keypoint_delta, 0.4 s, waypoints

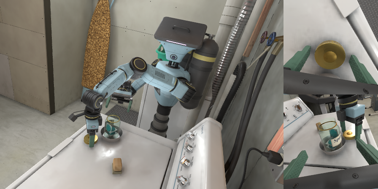R -45 496 827, -8 25 -96, -100 1 9, 110. L -144 582 657, 0 100 0, -34 0 94, 88. Camera 1515, 8 43 90, 98 -18 0

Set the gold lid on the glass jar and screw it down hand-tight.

R500500500 L499500499515500464488501539
